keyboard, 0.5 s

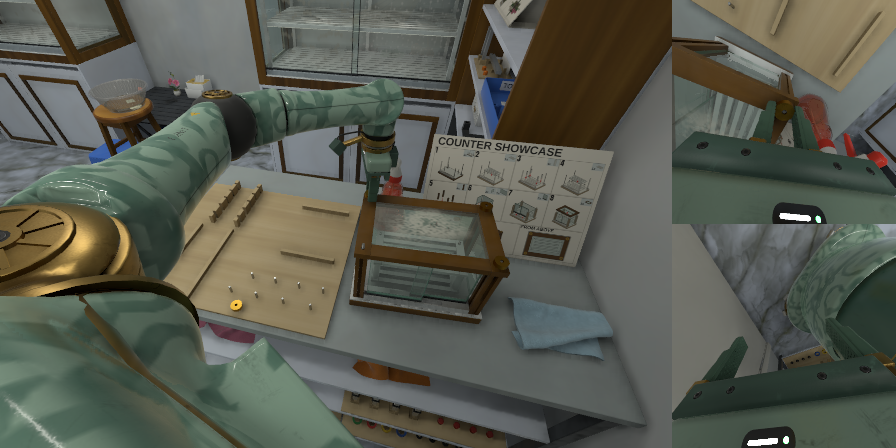R 157 875 -284, 1 100 1, -91 1 42, 110. L 83 447 554, 0 100 0, -4 0 100, 24. Base. Camera 1516, 0 71 71, 100 0 0

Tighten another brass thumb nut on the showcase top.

L> k1 e60 x8
